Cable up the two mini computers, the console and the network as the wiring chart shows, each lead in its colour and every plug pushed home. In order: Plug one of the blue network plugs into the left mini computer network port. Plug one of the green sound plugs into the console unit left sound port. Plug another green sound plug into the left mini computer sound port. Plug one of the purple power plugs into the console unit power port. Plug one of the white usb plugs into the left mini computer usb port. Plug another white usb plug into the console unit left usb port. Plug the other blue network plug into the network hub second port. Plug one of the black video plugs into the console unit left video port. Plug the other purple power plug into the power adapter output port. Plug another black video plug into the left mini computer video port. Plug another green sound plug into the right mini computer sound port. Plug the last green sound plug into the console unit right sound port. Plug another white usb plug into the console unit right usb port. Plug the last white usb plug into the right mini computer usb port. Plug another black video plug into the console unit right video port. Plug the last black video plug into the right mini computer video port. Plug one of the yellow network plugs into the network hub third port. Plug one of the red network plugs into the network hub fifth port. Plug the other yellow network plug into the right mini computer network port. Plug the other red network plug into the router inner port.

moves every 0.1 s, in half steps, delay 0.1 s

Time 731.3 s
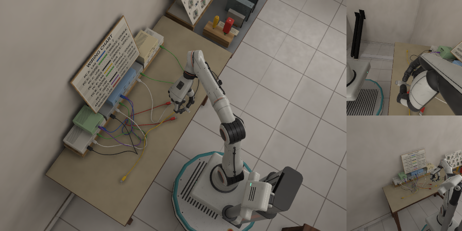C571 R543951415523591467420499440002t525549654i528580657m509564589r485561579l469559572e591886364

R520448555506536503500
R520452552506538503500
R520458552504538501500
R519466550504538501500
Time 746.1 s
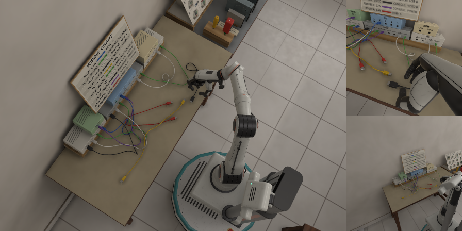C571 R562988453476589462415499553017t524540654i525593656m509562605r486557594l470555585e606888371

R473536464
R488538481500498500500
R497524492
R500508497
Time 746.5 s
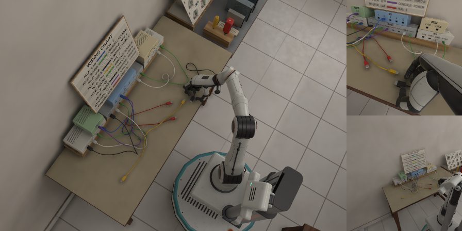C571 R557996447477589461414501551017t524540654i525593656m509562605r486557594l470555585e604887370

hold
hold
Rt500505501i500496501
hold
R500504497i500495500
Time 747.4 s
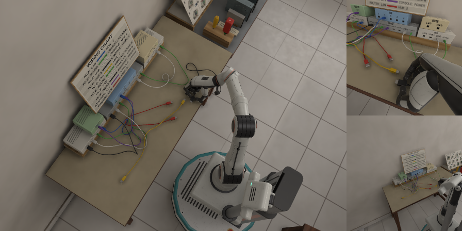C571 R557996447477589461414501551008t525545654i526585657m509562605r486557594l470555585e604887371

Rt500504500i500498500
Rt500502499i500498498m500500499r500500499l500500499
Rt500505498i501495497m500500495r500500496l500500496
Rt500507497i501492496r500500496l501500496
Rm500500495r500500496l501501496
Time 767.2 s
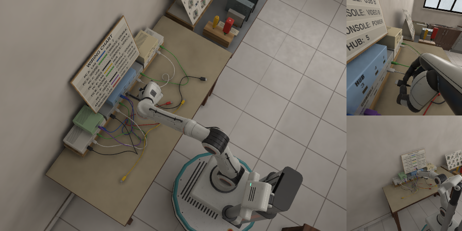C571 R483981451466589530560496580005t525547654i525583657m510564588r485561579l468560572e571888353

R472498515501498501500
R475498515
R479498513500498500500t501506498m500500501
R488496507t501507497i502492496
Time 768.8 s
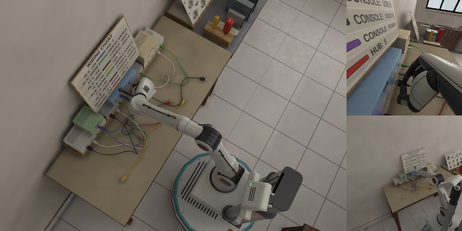C571 R473981456465589530558495581005t524547655i525583657m510564589r485561579l468560572e564892357

Rt502510496i502489495
R497500500t502512496i502488494
Rt502513495i502486493
Rt502515494i503485492
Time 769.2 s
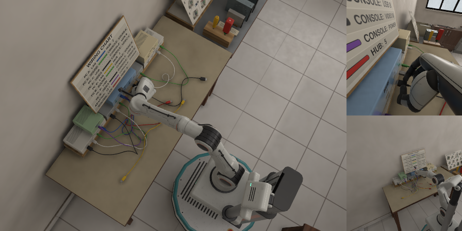C571 R473981456465589530558495581005t524547654i525582657m510564589r485561579l468560572e564892357

R499500501
Rt503518492i504482490l501499500
R493500504t504527486i505474483m500500501r500500501l501499501
R488500507t504529484i505472481
R486500509500500500500t505529485i504471481m499500500r500500499l501500500
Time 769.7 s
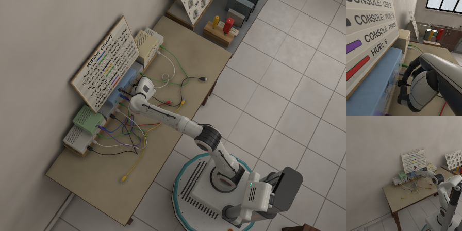C571 R473981456465589530559495581004t523548654i528583657m509564590r485561580l469559573e563893357

R488500507501502499500t507529485m500500499r500500499
R489502506503506497500i506470480
R486502506504506498500
R488504507504506498500
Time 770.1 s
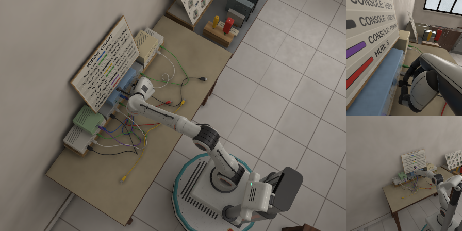C571 R472980457467589532561494579004t520548654i525583657m509564589r486561580l469559572e561894358

R486502509503506497500
R488502507501506499500
R489502509503506500500
R489502509504504498500
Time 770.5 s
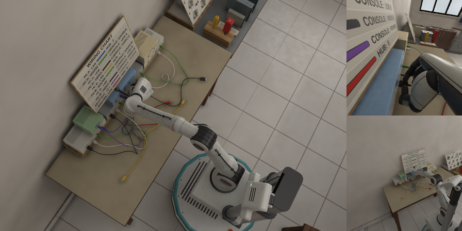C571 R471980457469588535564492576004t519548653i525583657m509564589r486561580l469559572e559896358

R489502509503504497500
R489502509
hold
hold
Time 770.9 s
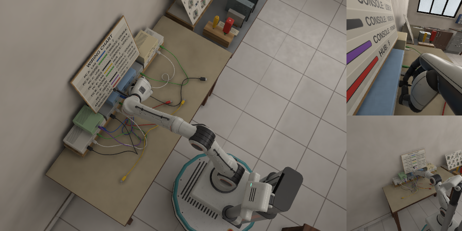C571 R471980457471588537566490574004t519548653i525583657m509564589r486561580l469559572e557897359

R500502503t504515494i503484492
Rt501500500i500499500
Rt500499500i500501500
Rt500498500i500502500
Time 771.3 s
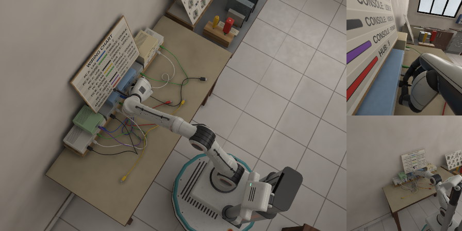C571 R471980458471588538566490575005t519547653i525583658m509564589r486561580l469559572e557896358

R504502498t500498500i500502500
R511498494t500498500i499503500
R525478485t502494500i499508499m500499506r500497504l501498504
R542456476t504495501i499508499m500499508r500496505l500498504
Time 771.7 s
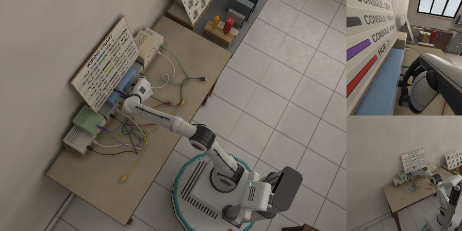C571 R472980457471588538566490575009t519545654i525587657m509564589r486561580l469559572e558896358

R562448463500498500500t504498501i500504500m499500508r500498508l501498508
R576456454500492500500i500501500m499500508r500499505l501499506
R571470457500480500500t501500500m500499507r500500503l500500504
R554484469497470500500t501499500m500499506r500500503l500500502
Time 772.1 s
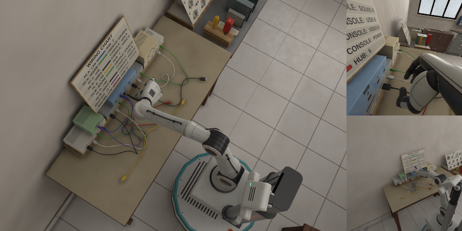C571 R485970449468587537562490578015t523541655i524593657m509562601r486557588l469556581e571887350

R539494476496464499500m500500503r500500503l500500502
R528496482499464499500r500500503l501500502
R522498485500462500500m500500501r500500503
R521498487499462501500l501499501
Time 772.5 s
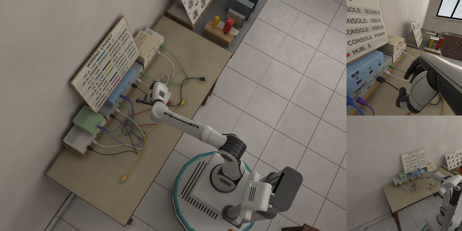C571 R492970443460588526539490592016t524540655i524593657m509562605r486557592l469556583e588881342

R522496485497462500500
R522498485497462500500l500499501
R521498487497464500500
R517498488499466501500
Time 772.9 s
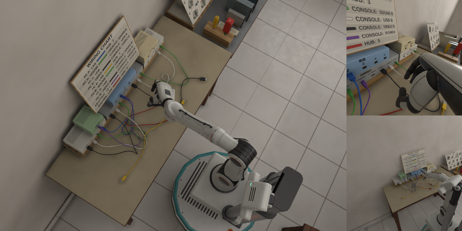C571 R496970439455588512511492599016t524540655i524593657m509561605r486557593l470555584e598879337

R515498490500472500500
R514498491500476500500
R510498493499478501500
R508498494499482501500
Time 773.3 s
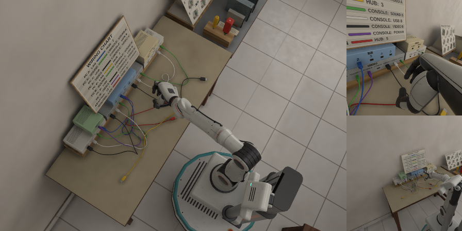C571 R499970436453588502490492599016t524540655i524593657m509561605r486557593l469555585e603878333

R508498494500482500500
R510498493499482499500
R510500493497482500500
R510498493499482501500
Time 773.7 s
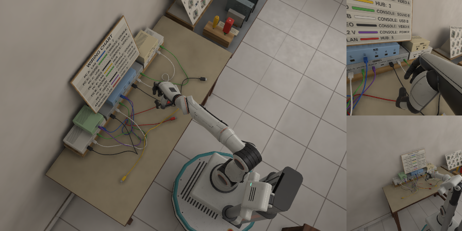C571 R501970435454589495477493597016t524540655i524593657m509561605r486557593l469555585e604878333

R510498493500478500500
R511498491500476500500
R511498488499472501500
R514498485499466501500
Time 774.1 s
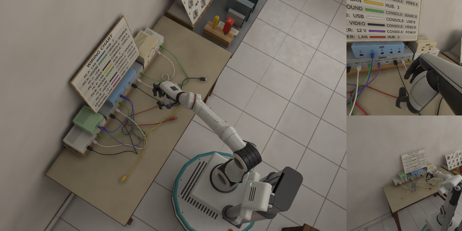C571 R503970433455589488461493592016t524540655i524593657m509561605r486557593l469555585e603878333

R518498487500462500500
R518498487499462499500
R518498487499460499500
R517500485499460499500
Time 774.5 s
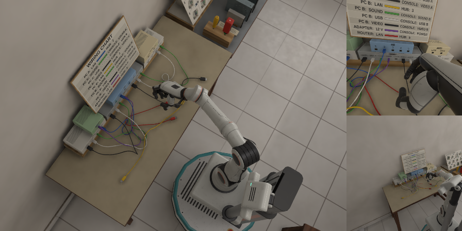C571 R507969429461589476438494578016t524540655i524593657m509561605r486557593l469555585e602879336

R517500485497462500500
R518500484497462500500
R519502485499460499500
R518502484497460497500
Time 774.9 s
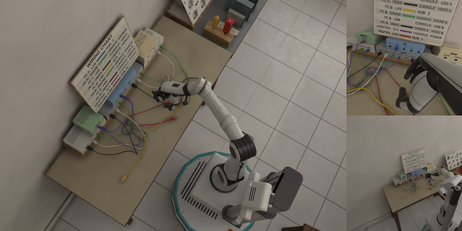C571 R511969425469589466418494557016t524540655i524593657m509561605r486557593l469555585e599879343

R518502484497462497500
R518502484497462497500
R518500484497460497500
R518500484497460497500
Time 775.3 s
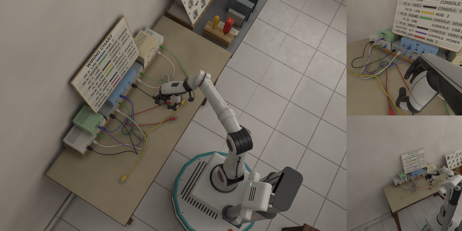C571 R515969422481589459405495531016t524540655i524593657m509561605r486557593l469555585e597881351

R518502484497460497500
R518502484498460496500
R516502482498460496500
R516500482497462497500
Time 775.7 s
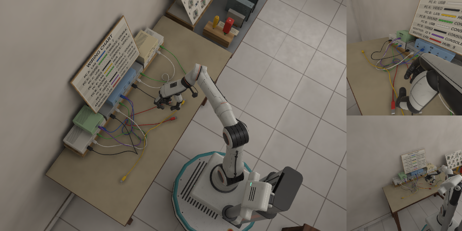C571 R519969418495589455400496502016t524540655i524593657m509561605r486557593l469555585e593883359

R518502481497462497500
R518502481498460496500
R516502482498460496500
R516504482498460496500
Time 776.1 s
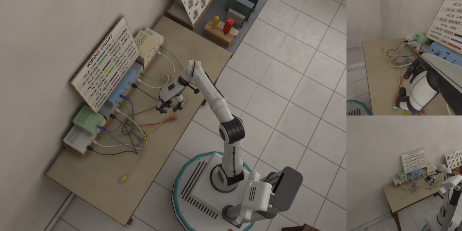C571 R523969415508589456404496474016t524540655i524593657m509561605r486557593l469555585e590886365

R518504481498462496500
R518504481498462496500
R518504481501460496500
R518506481500460494500
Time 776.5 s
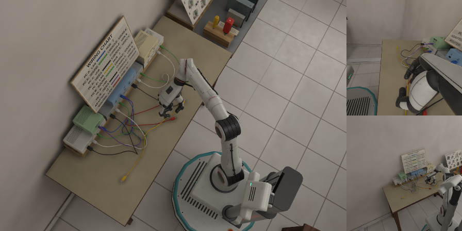C571 R527970411521590461415497448016t524540655i524593657m509561605r486557593l469555585e586888369

R519504480500462494500
R518504481498462496500
R518504481500462497500
R519506480501460496500
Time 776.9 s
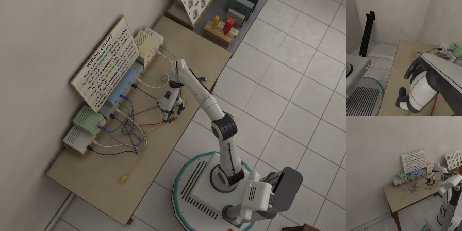C571 R531971408532590469434498425016t524540655i524593657m509561605r486557593l469555585e582890370

R521504481501462496500
R518502481500464494500
R514502485500472494500
hold
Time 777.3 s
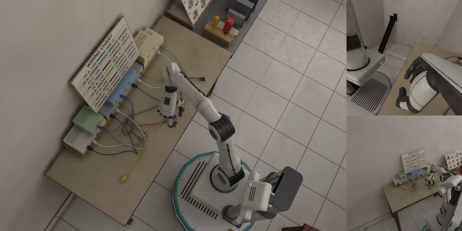C571 R535972404539590480456499410016t524540655i524593657m509561605r486557593l469555585e579890368

hold
hold
hold
hold
hold
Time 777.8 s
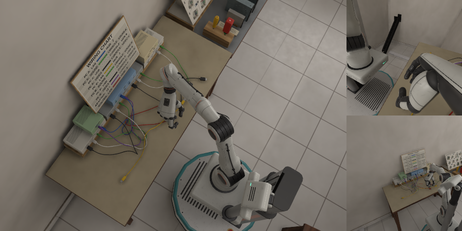C571 R536972404541589481459500409016t524540655i524593657m509561605r486557593l469555585e578890368

R503500497
hold
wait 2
B500498500
B501490500
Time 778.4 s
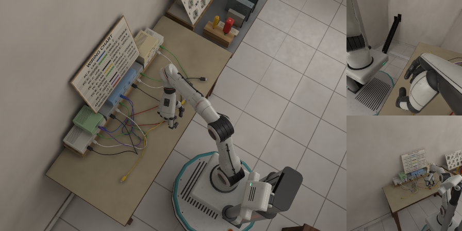C571 R536972404542589481459500409016t524540655i524593657m509561605r486557593l469555585e578890368

B503479500
B505468500
B507458500
B508451501
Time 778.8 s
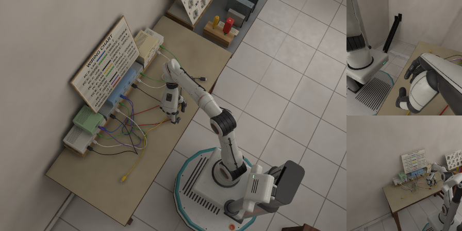C571 R540972413542589481459500409016t524540655i524593657m509561605r486557593l469555585e581890376

B508444501
B509438500
B510435500
B510433501
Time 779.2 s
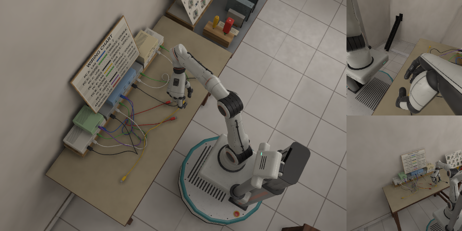C571 R550972437542589481459500409016t524540655i524593657m509561605r486557593l469555585e591890398

B509435501
B509437500
B509442500
B508448500
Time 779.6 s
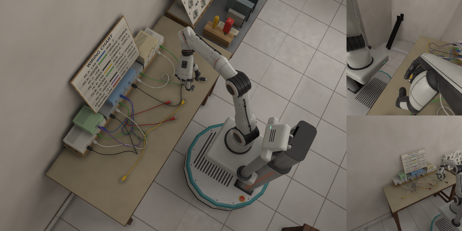C571 R561972463542589481459500409016t524540655i524593657m509561605r486557593l469555585e602890424

B506457500
B505465500
B504476500
B502487500
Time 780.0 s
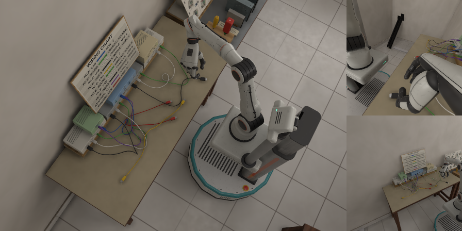C571 R568972480541589481459499409016t524540655i524593657m509561605r486557593l469555585e609890442

hold
hold
hold
hold
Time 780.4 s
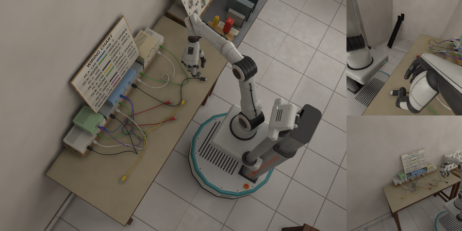C571 R568972481542589481459500409016t524540655i524593657m509561605r486557593l469555585e611890445

R499518499500494500500
R496538499500488500500
R493552499500484500500
R494554500501482501500
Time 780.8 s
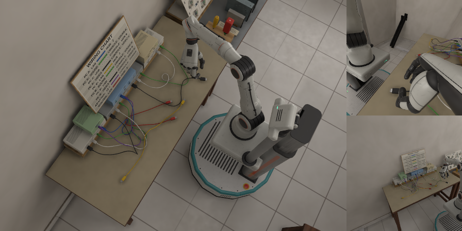C571 R568978481543589483464500407016t524540655i524593657m509561605r486557593l469555585e609892447

R496548499501482501500
R497536500501486501500
R499518499
R501504499
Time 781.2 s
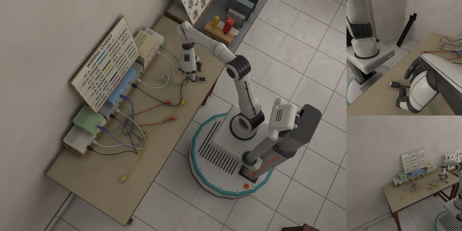C571 R566988482544589489476500403016t524540655i524593657m509561605r486557593l469555585e604895449

hold
hold
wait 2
R522514488500494500500
R537530478500490500500
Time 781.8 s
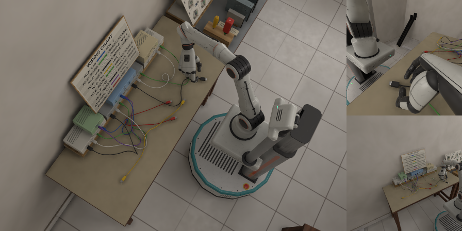C571 R566988482544589489475500403016t524540655i524593657m509561605r486557593l469555585e604895449

R532538481500492500500
R515536490500496500500
R506522497500498500500
hold
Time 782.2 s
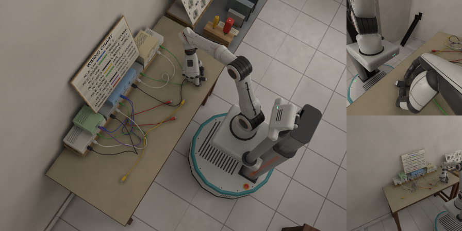C571 R572995478545589491481500402016t524540655i524593657m509561605r486557593l469555585e605893447

hold
Rt500502500i500497500
R501502499t500505500i500495500
hold
R503502500i501495500
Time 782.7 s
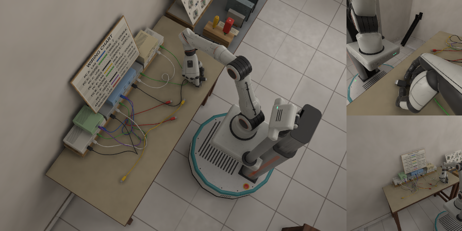C571 R572996478545589492481500402013t525542654i525591656m509561605r486557593l469555585e605894448

R503502500i500495500
Rt499502500
Rt499502500i500496500
Rt499503500i500496500
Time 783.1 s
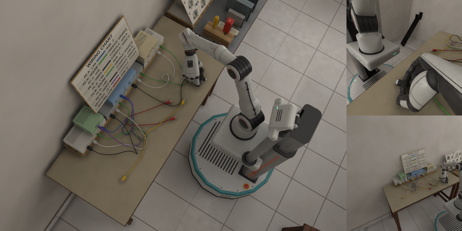C571 R572996478545589492481500402007t525545654i525585656m509561605r486557593l469555585e605893448

Rt499500500i500500501
Rt500502499i501498499m500500499r500500499l501500499
Rt500506498i501495497m500500496r500500496l501501496
Rt500508497i501492496m500499495
Ri501493497m500500495r500500496l501501496
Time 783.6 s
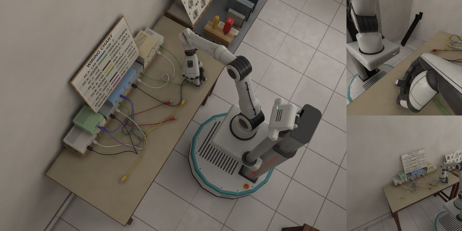C571 R572996478545589492481500402005t525546654i526584656m509562604r486557592l470555583e605894448

Rt500509497i501493497m500500495r500500496l501501496
Rm500500496r500501496
Ri501492497m500500496r500501496l500501497
Rm500500496r500501496l500501497
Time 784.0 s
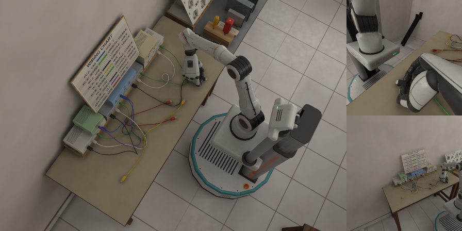C571 R572996479545589492481500402004t525547653i526583656m509561597r486557586l470557578e605894448

Rm500500496r500501496l500501497
Rm500501496r499501496l500501497
hold
Rm500502498r499502498l500501498
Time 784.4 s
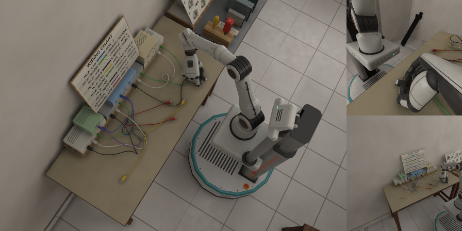C571 R572996478545589492481500402004t525547654i526583656m509562592r486559581l469558574e605894448

R501496499t501510497i502491496
R500478497500508500500t501514495i502488494m500501499r500502499
R500454497500516500500t501512495i502489494
R498434493500526500500t500507497i501492496m500501499
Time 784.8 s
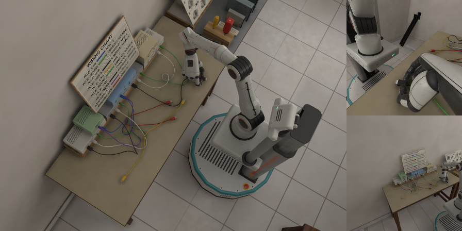C571 R572993478544589490477500403005t525547654i525583656m509564590r486560579l469559572e606893447

R495426490499534501500t500506498i501493497
R495424487497536500500t501508497i502492496
R492426485497538500500t501510496i502490495
R491426480499538501500t501511496i502489495
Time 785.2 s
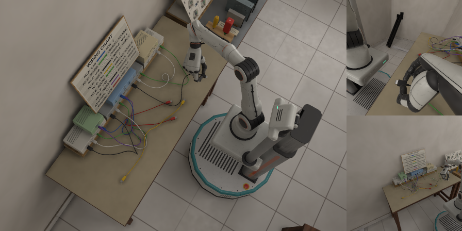C571 R571977475540589479454499411005t525547654i526583656m509565589r486561579l469559572e613888443

R489422476500538503500t501512495i502488494
R484414471501536501500t502514494i503486492
R479410467503536503500
R479408464502538504500t502515494i503485492
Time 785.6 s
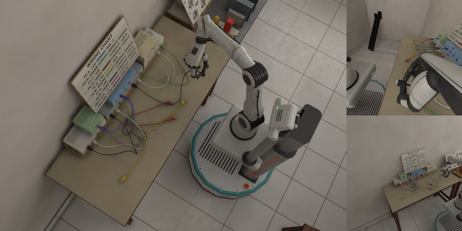C571 R567960470532590470431500428005t525548654i526583656m509565589r486561579l469559572e621883434

R482408464503538506500
R479408464503536506500
R478406463504536504500
R478408463504538504500
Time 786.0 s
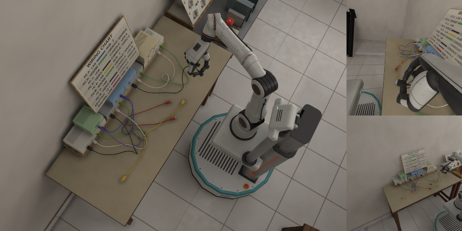C571 R561940462520592465414499450005t525548654i527583657m509565589r486561579l469559572e630879420

R480406462504538504500
R480412465504536504500
R481418471504538504500
R487440491506538503500
